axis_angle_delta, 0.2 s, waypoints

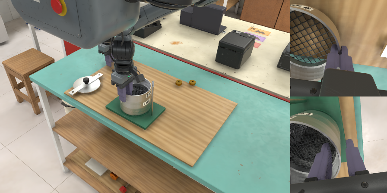R 168 2 127, 1 0 -100, -100 -1 -1, 28. L 395 305 42, 0 0 -100, -100 -1 0, 4. Base. Camera -421 -533 791, 61 46 -64, 61 -80 1

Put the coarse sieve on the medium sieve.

right position: 0.0 0.0 1.0
left position: 0.0 -0.1 0.9; rotation: 0.58 -0.80 0.12 0.1; gripper: 0.0
